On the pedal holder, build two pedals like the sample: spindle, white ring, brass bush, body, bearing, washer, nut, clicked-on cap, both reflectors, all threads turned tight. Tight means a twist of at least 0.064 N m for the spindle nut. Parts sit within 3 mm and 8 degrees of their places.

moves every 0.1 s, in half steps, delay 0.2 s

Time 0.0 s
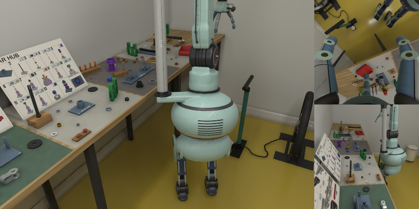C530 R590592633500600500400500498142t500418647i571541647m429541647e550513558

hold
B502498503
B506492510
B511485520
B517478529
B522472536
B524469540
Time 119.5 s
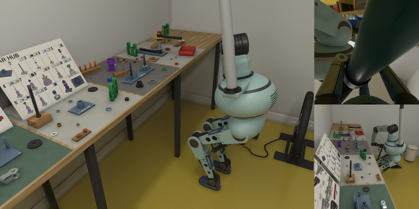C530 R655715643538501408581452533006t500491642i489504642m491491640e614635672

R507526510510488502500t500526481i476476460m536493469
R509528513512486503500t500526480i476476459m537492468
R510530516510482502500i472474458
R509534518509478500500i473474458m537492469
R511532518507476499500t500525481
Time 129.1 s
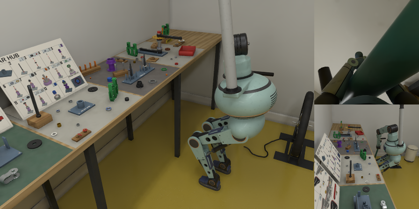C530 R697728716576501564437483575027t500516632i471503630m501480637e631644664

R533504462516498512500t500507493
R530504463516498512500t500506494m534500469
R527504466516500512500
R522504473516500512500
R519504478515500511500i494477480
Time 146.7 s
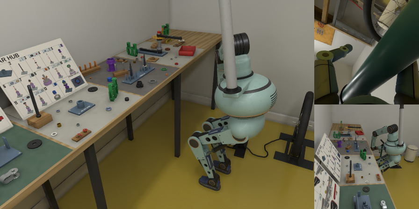C530 R677732663591500459541500591084t500451647i544525646m457525646e607650666

R497500501
R485500513
R469500525
R453500531
R441500532
R433500531502500505500
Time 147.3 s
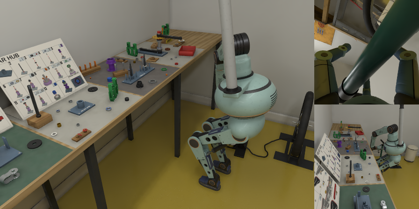C530 R671732668591500459541500591085t500450647i544526647m456525646e603651666

R433500526504500511500
R443496522508500521500
R459492516513500530500
R465484513515500534500
R467478509515502534500t500506500i495497500m505497500
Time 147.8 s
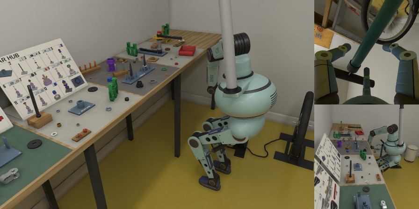C530 R655732675590516460540500591085t500450647i544526647m456525646e592641670

R470470508515502534500t500512500i490494500m511494500
R475464506515502534500t500512500i490494500
R478458505514502535500t500512500i490494500m510494500
R480454504514502535500t500512500i490494500m510494500
R482448501513502533500t500512500i490494500m510494500
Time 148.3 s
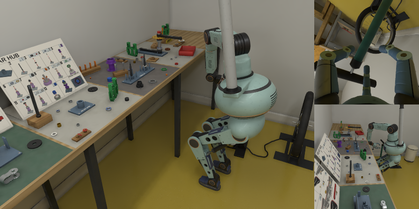C530 R647724677580549465541500591061t500463647i534520647m466520646e588611676

R483444499513500533500t500510500i490494500m510494500
R484438497515500534500t500505500i496497500m504498500
R485432495515502534500t500503500i496497500m504498500
R485420491513502535500t500503499i497498499m503498499
R482412487512502532500t500508497i490495496m510494496
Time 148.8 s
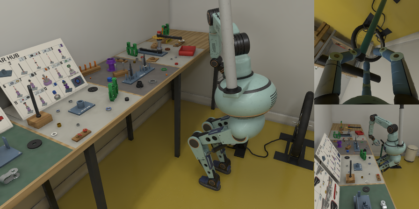C530 R642709677560576474540499591035t500476647i523513647m477513647e592579673

R477402483511502525500t500503499i496498499m503498499
R472398480509502519500t500506498i491495497m508495497
R464398479506502516500t500496502i503502502m497502502
R455402479503502512500
R446406479502504510500
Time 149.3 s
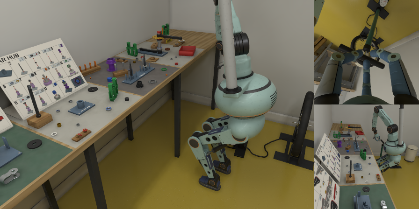C530 R634684672541589482541499591019t500482645i514508644m485509644e594547656

R439412479502504510500
R433416478503504512500
R429418478503506512500
R424424478504506511500
R420428478504504511500
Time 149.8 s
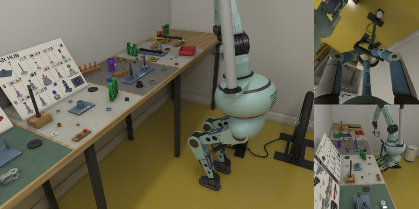C530 R617660666531594486544499590029t500477647i519511646m481511646e587526632

R415432478503504512500
R413434479503506512500
R412440477503506512500
R408444475503504512500
R404448475503504512500
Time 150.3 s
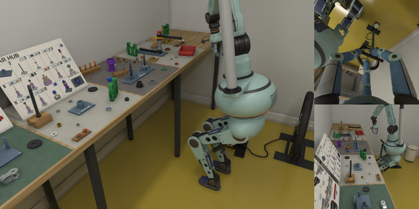C530 R594641660521597490548499588029t500477647i519511646m481511646e584517608

R404454475504506511500
R400458473504504511500
R398462473503504512500
R397468470503504512500
R395472469505504513500
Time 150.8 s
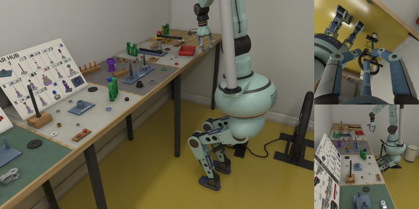C530 R568629653511599495551499586029t500477647i519511646m481511646e587513594

R396478467506504511500
R398480468504502511500
R403484471502502510500
R413488473501502507500
R423490475
